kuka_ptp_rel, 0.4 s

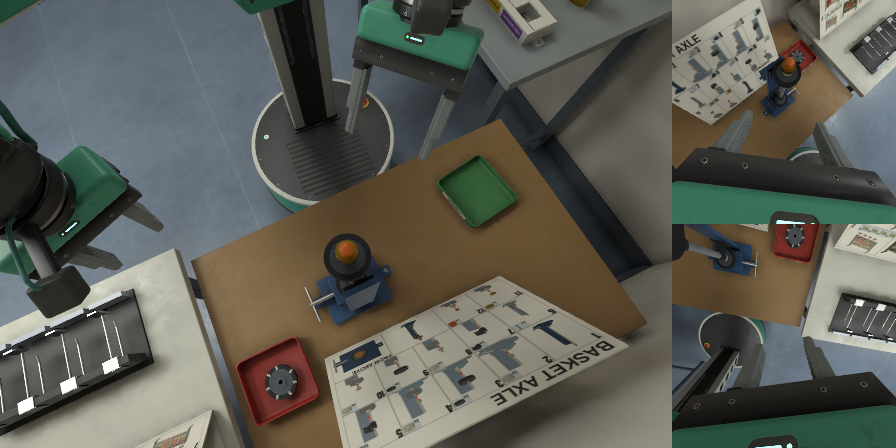R joints 107 55 -86 98 -78 107 19, 574 -332 436, -1 -1 -100, 44 -90 0, 50. L joints 95 27 -72 110 -99 82 39, 562 -14 445, 38 -38 -84, -70 -71 0, 80. Torso joints 627. Base. Camera 757 -125 812, -30 4 -95, 34 94 -7

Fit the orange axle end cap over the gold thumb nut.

END
